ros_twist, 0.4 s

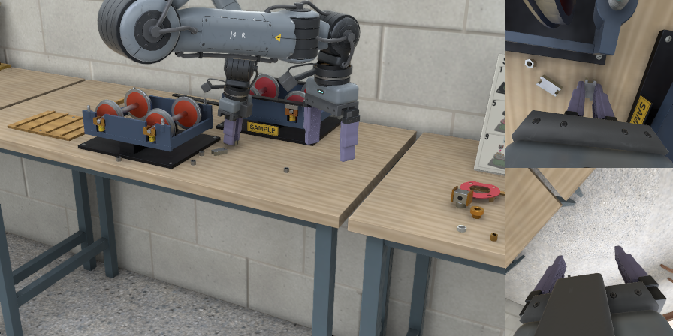R 160 -247 210, 0 0 -100, 0 -100 0, 94. L 282 327 21, -7 12 -99, 89 45 -1, 19. Base. Camera -554 -1121 638, 49 78 -39, 85 -53 0

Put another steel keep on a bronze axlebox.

right_twist: {linear: {x: 0.000, y: 0.000, z: 0.000}, angular: {x: 0.00, y: 0.00, z: 0.00}}
right_gripper: {position: 0.094}
left_twist: {linear: {x: -0.038, y: -0.001, z: 0.162}, angular: {x: 0.00, y: -0.01, z: 0.02}}
left_gripper: {position: 0.015}
cmd_vel: {linear: {x: 0.000, y: 0.000}, angular: {z: 0.000}}
